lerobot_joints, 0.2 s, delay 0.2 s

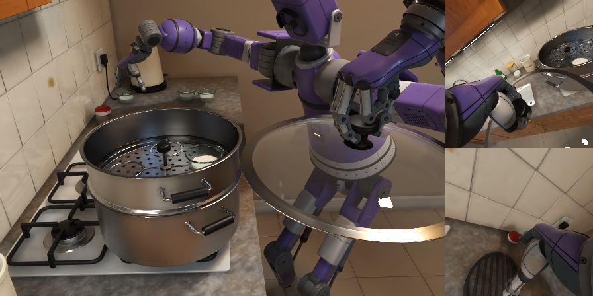R joints 122 93 -83 100 -121 87 -117, 425 -577 164, 0 1 -100, 52 -85 -1, 96, tips 15 -12 123, 24 106 124, 6 106 125, -10 40 66. L joints 147 75 -67 78 94 -107 -7, 422 463 388, 0 0 -100, -97 26 0, 25, tips 15 -25 124, 23 -67 125, 6 -62 126, -10 -43 56. Torso joints 434. Base. Camera 836 790 621, -44 -77 -46, -86 51 -3
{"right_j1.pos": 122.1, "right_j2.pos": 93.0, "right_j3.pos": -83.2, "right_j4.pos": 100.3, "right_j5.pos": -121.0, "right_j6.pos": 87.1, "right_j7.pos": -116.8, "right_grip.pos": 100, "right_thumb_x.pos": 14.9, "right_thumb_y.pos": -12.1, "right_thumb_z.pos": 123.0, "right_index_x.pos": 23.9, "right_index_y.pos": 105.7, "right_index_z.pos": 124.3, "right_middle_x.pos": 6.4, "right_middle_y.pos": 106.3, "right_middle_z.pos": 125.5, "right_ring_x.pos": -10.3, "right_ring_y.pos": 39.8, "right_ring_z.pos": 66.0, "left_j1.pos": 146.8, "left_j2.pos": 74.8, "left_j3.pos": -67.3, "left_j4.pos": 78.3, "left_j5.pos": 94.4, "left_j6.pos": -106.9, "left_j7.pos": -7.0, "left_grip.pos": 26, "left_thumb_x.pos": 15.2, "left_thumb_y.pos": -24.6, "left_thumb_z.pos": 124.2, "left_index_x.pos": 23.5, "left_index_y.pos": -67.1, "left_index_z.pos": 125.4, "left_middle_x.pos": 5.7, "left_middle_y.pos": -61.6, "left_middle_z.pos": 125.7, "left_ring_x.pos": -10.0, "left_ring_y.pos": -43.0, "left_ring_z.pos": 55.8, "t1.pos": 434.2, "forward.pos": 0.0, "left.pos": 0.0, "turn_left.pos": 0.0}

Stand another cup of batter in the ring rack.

{"right_j1.pos": 116.9, "right_j2.pos": 91.3, "right_j3.pos": -83.9, "right_j4.pos": 81.6, "right_j5.pos": -123.1, "right_j6.pos": 78.2, "right_j7.pos": -119.8, "right_grip.pos": 100, "right_thumb_x.pos": 15.0, "right_thumb_y.pos": -12.4, "right_thumb_z.pos": 122.9, "right_index_x.pos": 23.8, "right_index_y.pos": 105.5, "right_index_z.pos": 124.5, "right_middle_x.pos": 6.3, "right_middle_y.pos": 106.5, "right_middle_z.pos": 125.4, "right_ring_x.pos": -10.3, "right_ring_y.pos": 39.8, "right_ring_z.pos": 66.1, "left_j1.pos": 147.1, "left_j2.pos": 74.5, "left_j3.pos": -67.2, "left_j4.pos": 78.0, "left_j5.pos": 94.2, "left_j6.pos": -107.2, "left_j7.pos": -6.9, "left_grip.pos": 10, "left_thumb_x.pos": 14.2, "left_thumb_y.pos": -37.6, "left_thumb_z.pos": 121.2, "left_index_x.pos": 22.3, "left_index_y.pos": -59.3, "left_index_z.pos": 123.7, "left_middle_x.pos": 5.7, "left_middle_y.pos": -56.7, "left_middle_z.pos": 123.7, "left_ring_x.pos": -10.0, "left_ring_y.pos": -43.1, "left_ring_z.pos": 55.8, "t1.pos": 434.4, "forward.pos": 0.0, "left.pos": 0.0, "turn_left.pos": 0.0}
